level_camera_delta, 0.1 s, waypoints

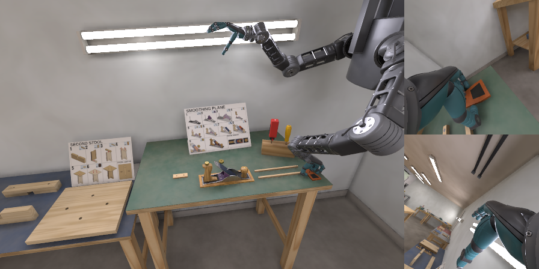R 69 29 974, -81 57 -11, -56 -82 -8, 96, tips 15 -12 123, 21 106 124, 4 106 125, -13 107 122. L 543 683 756, 0 100 -1, -99 0 -16, 30, tips 16 -16 107, 16 -78 107, 6 -44 75, -10 -40 66. Base. Camera 680, -3 47 88, 100 5 0

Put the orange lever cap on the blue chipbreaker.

R500499500501499501500t500500500i500500500m500500500r500500500 L500501500500500500493t501495499i501505500m500500500r500499499 B500500500
